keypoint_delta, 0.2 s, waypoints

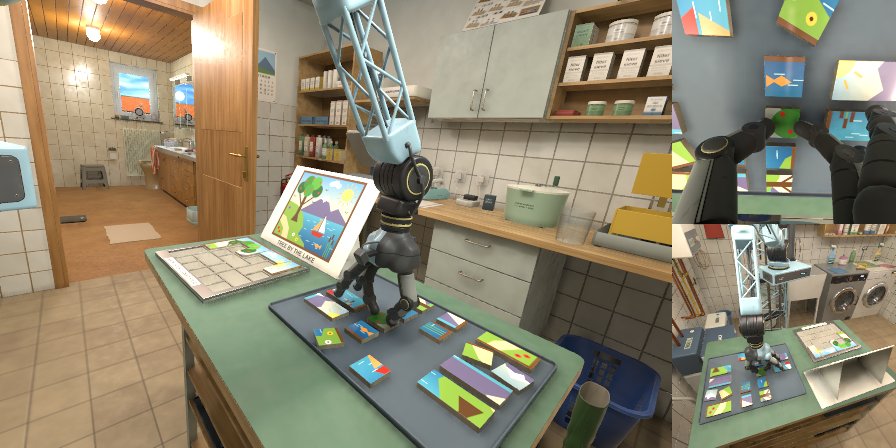R 126 328 572, 0 100 0, -64 0 77, 23, tips 0 -24 176, 30 108 169, 0 23 178, -30 109 169. Base. Camera 363, 2 26 97, 100 -8 0

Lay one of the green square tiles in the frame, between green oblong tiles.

R500493500491500510510500487t500508497i500492505m500486496r500492505 B500500500
